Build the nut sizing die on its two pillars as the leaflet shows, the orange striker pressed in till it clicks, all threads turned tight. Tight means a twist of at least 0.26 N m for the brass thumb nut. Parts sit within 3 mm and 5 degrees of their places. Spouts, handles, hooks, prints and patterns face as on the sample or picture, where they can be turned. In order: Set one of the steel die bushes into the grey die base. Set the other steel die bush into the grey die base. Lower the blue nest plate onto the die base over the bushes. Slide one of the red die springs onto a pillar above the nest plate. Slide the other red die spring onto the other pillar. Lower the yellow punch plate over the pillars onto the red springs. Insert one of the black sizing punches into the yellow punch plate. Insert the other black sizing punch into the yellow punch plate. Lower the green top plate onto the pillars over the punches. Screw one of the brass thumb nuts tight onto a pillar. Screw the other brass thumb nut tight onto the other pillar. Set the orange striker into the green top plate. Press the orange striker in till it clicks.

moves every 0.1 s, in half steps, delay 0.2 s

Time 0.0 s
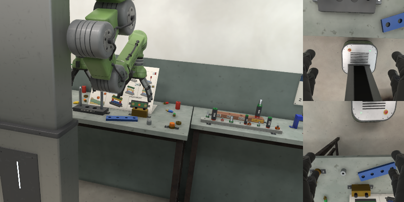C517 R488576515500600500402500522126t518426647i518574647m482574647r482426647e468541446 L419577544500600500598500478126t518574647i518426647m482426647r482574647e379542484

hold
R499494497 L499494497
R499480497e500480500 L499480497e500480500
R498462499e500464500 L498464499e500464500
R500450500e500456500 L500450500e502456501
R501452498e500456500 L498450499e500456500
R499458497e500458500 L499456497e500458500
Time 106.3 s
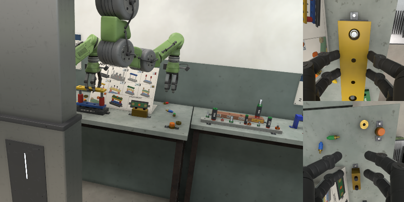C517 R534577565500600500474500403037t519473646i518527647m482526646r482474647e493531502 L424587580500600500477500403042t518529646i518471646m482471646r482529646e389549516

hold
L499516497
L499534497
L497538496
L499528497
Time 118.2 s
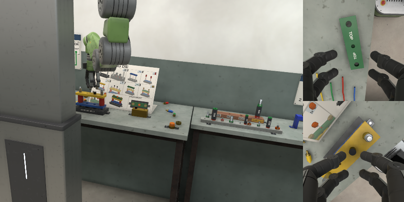C517 R424582577500600501552501415023t519480647i518520647m482519647r482482646e453536507 L347592580500600500477500403056t518536646i518464646m482464646r482536646e368550509

R618484486498466499500m500499500
R626506485498462499500
R624528484498458499500
R620540487499456497500
R616552487499456497500
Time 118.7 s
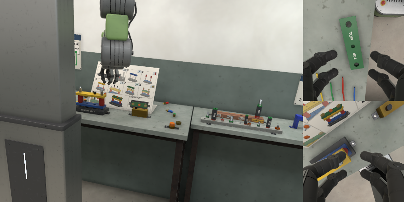C517 R451575574499600501573501432023t519480647i518520646m482520647r482480647e463532501 L347591580500600500477500403056t518536646i518464646m482464646r482536646e368550509

R609558486501460498500
R600566487500466500500
R588570488501470498500
R561562492501480498500
R534548495
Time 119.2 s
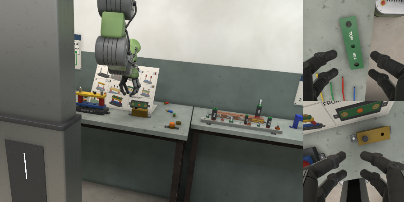C517 R479590572499600500592501461023t519480647i518520646m482520647r482480647e472536495 L347591580500600500477500403056t518536646i518464646m482464646r482536646e368550509

R514526499501498498500
hold
hold
hold
hold
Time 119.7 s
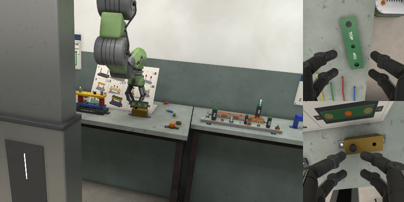C517 R486599571500600500595500467023t519480647i518520646m482520647r482480647e474540494 L347592580500600500477500403056t518536646i518464646m482464646r482536646e368550509

R500512500
R500526500
R500534500
R500534500
R501528498
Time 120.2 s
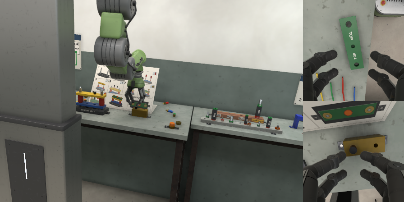C517 R486603571500600500595500467023t519480647i518520646m482520647r482480647e474540495 L347591580500600500477500403056t518536646i518464646m482464646r482536646e368550509

R501522498
R501510498
hold
hold
Rt500506500i500495500m500495500r500505500
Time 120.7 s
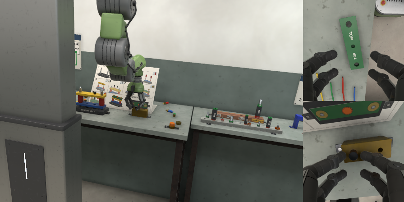C517 R486609571500600500595500467023t519480647i518520646m482520647r482480647e474543495 L347591580500600500477500403056t518536646i518464646m482464646r482536646e368550509

R501500498
Rt500506500m500495500r500505500
Rt500506500i500495500m500495500r500505500
Rt500501499i500499500m500495500r500505500
Rm500495500r500505500
Ri500500499m500495500r500505500
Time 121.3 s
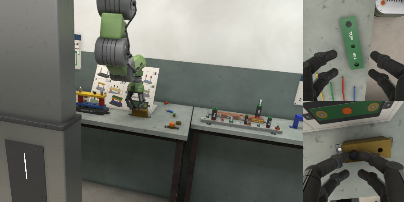C517 R486609571500600500595500467013t519486647i518516647m482514647r482485647e474543495 L347591580500600500477500403056t518536646i518464646m482464646r482536646e368550509

Rm500495500r500505500
Rm500495500r500505500
Rm500495500r500505500
Rt500504499i500493498m500495497r500505497
R499496497t500508497i500487495m500489494r500511494
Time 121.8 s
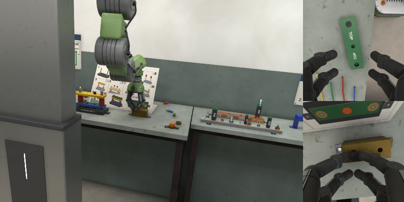C517 R486609571500600500595500467014t519486646i518516647m482507647r482492647e474543495 L347591580500600500477500403056t518536646i518464646m482464646r482536646e368550509

R499484497t500511495i500483493m500485491r500515491
R501468498t500511495
R497450501500498500500t500511495
R487438502500496500500m500486493r500514493
R462436516500486500500
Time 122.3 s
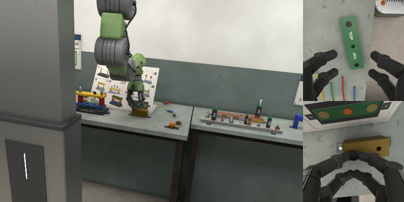C517 R486606571500600500595500467011t519488646i518514646m482505645r482494645e474542495 L347591580500600500477500403056t518536646i518464646m482464646r482536646e368550509

R435438529500478500500e483462532 Le499502502
R417436537499470502500
R406432541499464502500
R402434536500460500500
R395436531500460500500
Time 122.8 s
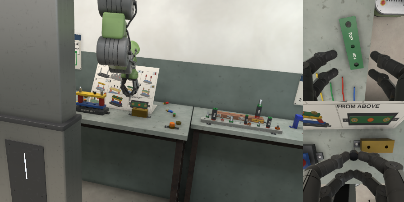C517 R474590577500600500598500482010t519488646i518514646m482505645r482494645e471534500 L347591580500600500477500403056t518536646i518464646m482464646r482536646e368550509

R391448517500458500500
R384458506502458501500
R381474489501460503500
R382488478499464502500
R386506471499470502500
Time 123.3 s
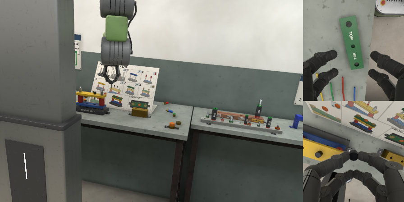C517 R446575584501600500598499518010t519488646i518514646m482505645r482494645e461525509 L347592580500600500477500403056t518536646i518464646m482464646r482536646e368550509

R397518473501474503500
R427528479501484503500
R461532488
R488522493
hold
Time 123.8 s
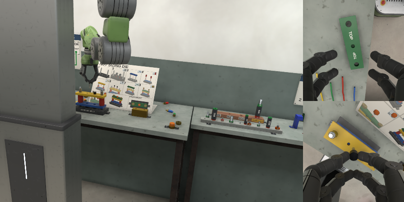C517 R418578578500600500590500543010t519488646i518514646m482505645r482494645e451524509 L347592580500600500477500403056t518536646i518464646m482464646r482536646e368550509

hold
hold
R501510498
R501520498
R503522499
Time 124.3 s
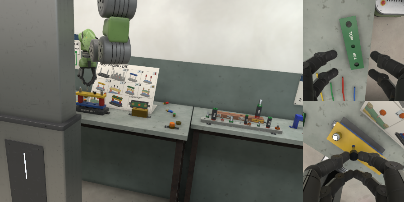C517 R417580578500600500590500543010t519488646i518514646m482505645r482494645e450526509 L347591580500600500477500403056t518536646i518464646m482464646r482536646e368550509

R503516499
hold
hold
hold
hold
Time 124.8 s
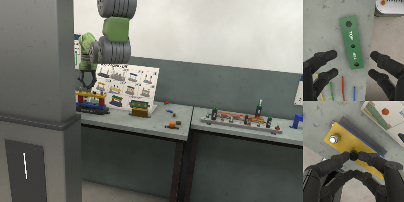C517 R416585578500600500590500543010t519488646i518514646m482505645r482494645e450528509 L347592580500600500477500403056t518536646i518464646m482464646r482536646e368550509

R501516498
R501534498
R502536496
R502526496
hold
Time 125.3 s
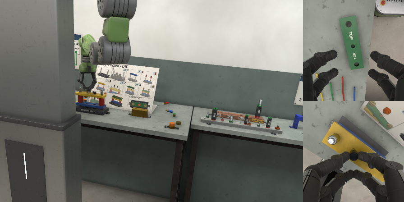C517 R416590578500600500590500543010t519488646i518514646m482505645r482494645e450530509 L347592580500600500477500403056t518536646i518464646m482464646r482536646e368550509

R502504496
R501498498
hold
Rt500494500i500503500
Rt500495499i500503499
hold
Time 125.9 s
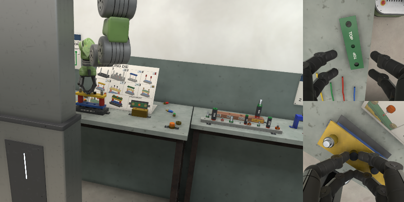C517 R417592578500600500590500543010t519488646i518514646m482505645r482494645e450531508 L347592580500600500477500403056t518536646i518464646m482464646r482536646e368550509

Rt500496499i500504500
Rt500498501i500504501
Ri500503501
Ri500501501
Rt500500501
hold
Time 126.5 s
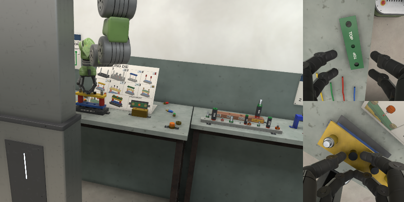C517 R416592578500600500590500543023t519481646i518520646m482505645r482494645e450531508 L347592580500600500477500403056t518536646i518464646m482464646r482536646e368550509

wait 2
R501480498 L506516497500488500500t500502500i500498500m500498500r500502500
R504456497 L511536497500478500500
R516432495501502498500 L515560497500472500500
R534422491500506500500 L517572498500474500500
R563430484500518500500 L515566497502482501500
R591452478498530499500 L510548498
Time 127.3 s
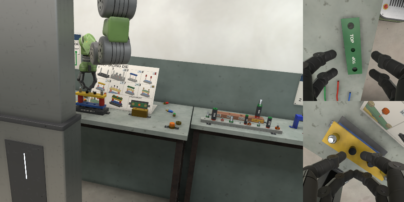C517 R418584578500600501591500542023t519481647i518519646m482505645r482494645e451528508 L349599580500600499490500401059t518538646i518463646m482463646r482538646e369554508

R612480473498540499500 L505524498
R621504473498546499500 L502508496500500500500
R621522473498552499500
R619534472498554499500
R616542473498556499500
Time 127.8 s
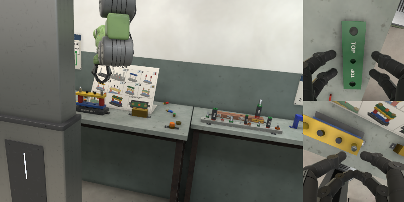C517 R440575573499600501599500516023t519481647i518519646m482505645r482494645e461527500 L351610580500600500498500400059t518538646i518462646m482463646r482538646e370557506

R615548475498554499500
R610548477499552497500
R599548475499548497500
R578540480501540498500
R552528487501532498500
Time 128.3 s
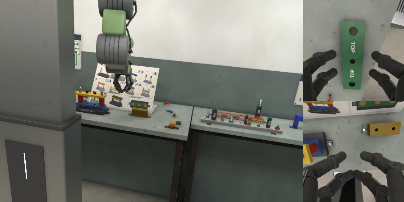C517 R470585567499600500595501469023t519481647i518519646m482505645r482494645e470535491 L350610580500600500498500400059t518538646i518462646m482463646r482538646e369557506

R526512493501520498500
R509502496
hold
R499500497
hold
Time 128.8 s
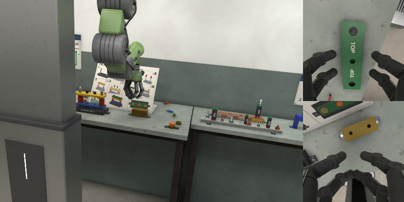C517 R482591564500600500585500447023t519481647i518519646m482505645r482494645e473539488 L351610580500600500498500400059t518538646i518462646m482463646r482538646e370557506

hold
hold
R500500500
hold
hold
hold
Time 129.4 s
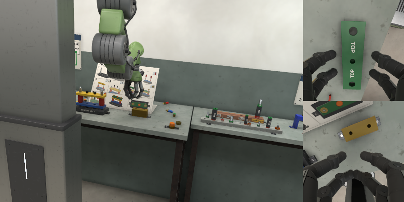C517 R482592565500600500585500447023t519481647i518519646m482505645r482494645e473539488 L351610580500600500498500400059t518538646i518462646m482463646r482538646e370557506

L500512500t500498500i500503500m500503500r500497500
L502526501t500492500i500511499m500512499r500489499
L502536501t500497500i500504500m500504500r500496500
L502534501t500500501i500499500m500499500r500501500
L501530498
L500522496t500502500
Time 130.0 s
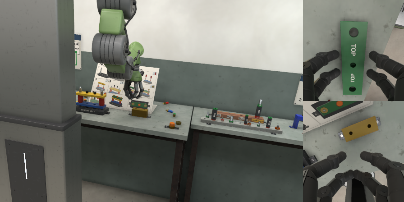C517 R482592565500600500585500447023t519481647i518519646m482505645r482494645e473539488 L351615580500600499498499400048t518533646i518469646m482470646r482531646e370558506

hold
hold
L501500498
hold
Lt500497500i500502500m500502500r500498500
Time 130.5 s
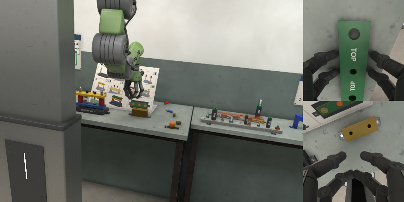C517 R482592565500600500585500447023t519481647i518519646m482505645r482494645e473539488 L351619580500600500498500400055t518536647i518465646m482465646r482536646e370559505

Lt500495500i500504500m500504500r500495500
hold
Lt500495500i500505500m500505500r500496500
Lt500496500i500504500m500504500r500496500
Li500504500m500504500r500496500
Lt500496499i500505499m500505499r500495499
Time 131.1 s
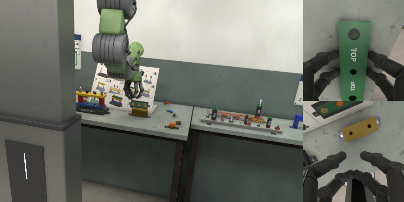C517 R482592565500600500585500447023t519481647i518519646m482505645r482494645e473539488 L351619580500600500498500400046t518531647i518468646m482468646r482531646e370559505

Lt500489497i500516496m500516496r500485496
Lt500483494i500526492m500525492r500476492
Lt500482494i500527492m500527492r500475492
L499496497
L499484497
L503464499
L512432499
L526406498500502500500
L547392500500504500500
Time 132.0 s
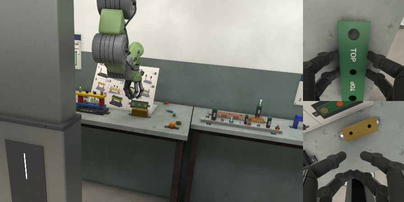C517 R482592565500600500585500447023t519481647i518519646m482505645r482494645e473539488 L351617580500600500498500400042t518528646i518470646m482471646r482529646e370558505

L570392501500506500500
L587402498500508500500
L598410500500510500500
L606420500498510499500
L615430500498512499500
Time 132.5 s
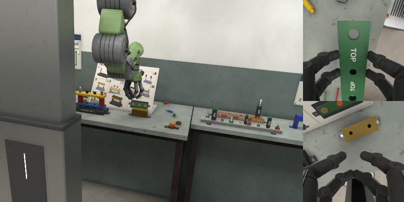C517 R482592565500600500585500447023t519481647i518519646m482505645r482494645e473539488 L364592580500600500494500400042t518528646i518470646m482471646r482529646e372553507

L621442498498512499500
L624454498500512500500
L628470498501510498500
L630486499501510498500
L623508499499508497500
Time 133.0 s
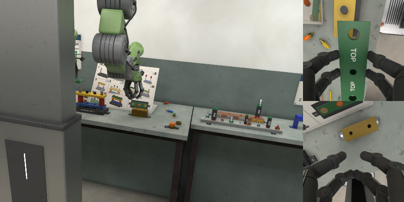C517 R482592565500600500585500447023t519481647i518519646m482505645r482494645e473539488 L393575580499600500484500401042t518528646i518470646m482471646r482529646e379541510

L609524499499506497500
L576536497501504498500
L542540497
L515526497
R497498496
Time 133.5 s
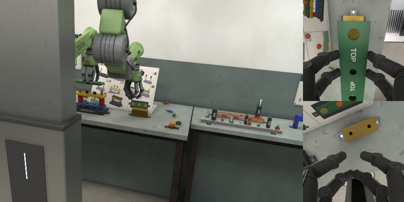C517 R482592565500600500585500447023t519481647i518519646m482505645r482494645e473539488 L422579580499600500478499402042t518528646i518470646m482471646r482529646e389543516

hold
hold
L499506497
L499514497
L499516497
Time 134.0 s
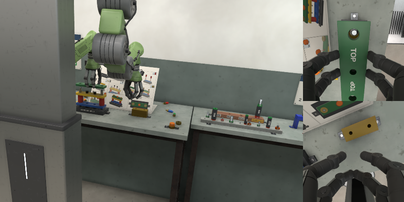C517 R482592565500600500585500447023t519481647i518519646m482505645r482494645e473539488 L424582580500600500478500403042t518528646i518470646m482471646r482529646e389546516

L499514497e499502497
L499514497e501502498
R499498497 L499514497500502500500e499504497
L499514497
L499512497
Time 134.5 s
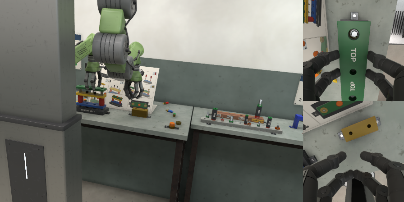C517 R482592565500600500585500447023t519481647i518519646m482505645r482494645e473538488 L424586580500600500478500403042t518528646i518470646m482471646r482529646e389548516

hold
hold
hold
R509500496500520500500t500501500i500499500m500505500r500495500 L499500497t500487497i500520495m500520495r500481495
R523504494500540500500t500495500i500505500m500520501r500481501 Lt500496499i500507499m500507499r500493499
